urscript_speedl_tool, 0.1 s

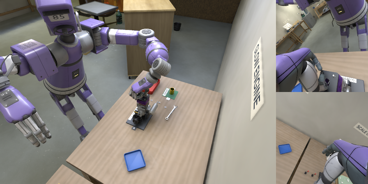R -311 411 298, 0 100 0, 79 0 -61, 96, tips 15 -12 123, 21 106 124, 4 106 125, -13 107 122. L 1 637 647, 0 100 0, 97 0 23, 4, tips 17 -33 107, 18 -62 108, 7 -43 74, -10 -40 66. Base. Camera 796, 0 68 74, 100 1 0

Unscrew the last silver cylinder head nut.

speedl(in_tool([0.000, 0.000, 0.000, 0.00, 0.00, 0.00]), a=5) # right
rq_move(0) # right
set_thumb([0.000, 0.000, 0.000]) # right
set_index([0.000, 0.000, 0.000]) # right
set_middle([0.000, 0.000, 0.000]) # right
set_ring([0.000, 0.000, 0.000]) # right
speedl(in_tool([-0.008, -0.003, 0.001, -0.04, -0.05, 0.30]), a=5) # left
rq_move(243) # left
set_thumb([0.000, 0.000, 0.000]) # left
set_index([0.000, 0.000, 0.000]) # left
set_middle([0.000, 0.000, 0.000]) # left
set_ring([0.000, 0.000, 0.000]) # left
set_base([0.000, 0.000, 0.00])
